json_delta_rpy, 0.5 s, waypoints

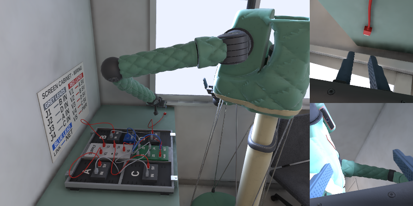R 244 -188 1178, 20 47 86, 98 -15 -14, 110. L 568 -93 943, -2 -80 -61, 100 3 -6, 26. Base. Camera -109 1272 1664, 44 -80 -41, -87 -48 1

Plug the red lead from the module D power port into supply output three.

{"right": {"position": {"x": -0.8, "y": -1.7, "z": -0.2}}, "left": {"position": {"x": -0.6, "y": -26.8, "z": -58.7}, "rotation": {"roll": 3.6, "pitch": -3.4, "yaw": 3.6}}, "base": {"forward": 0.1, "left": -0.1, "turn_left": 0.1}}
